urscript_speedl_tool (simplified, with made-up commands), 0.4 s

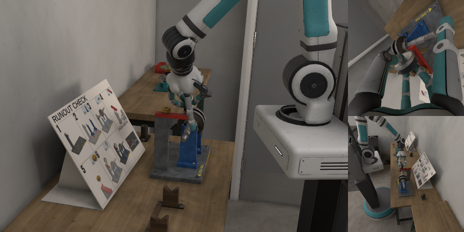R 56 395 1232, 15 81 56, -98 3 22, 20, tips 0 -19 146, 98 -32 141, 11 14 146, -10 14 146, -89 -29 145. Base. Camera 657, 1 34 94, 100 -3 0

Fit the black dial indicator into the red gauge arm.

speedl(in_tool([0.009, -0.002, 0.011, 0.00, 0.00, 0.00]), a=5)
rq_move(247)
set_thumb([0.000, -0.006, 0.005])
set_index([0.000, 0.000, 0.000])
set_middle([-0.006, 0.008, 0.001])
set_ring([0.006, 0.007, 0.003])
set_little([0.000, 0.000, 0.000])
set_base([0.000, 0.000, 0.000])
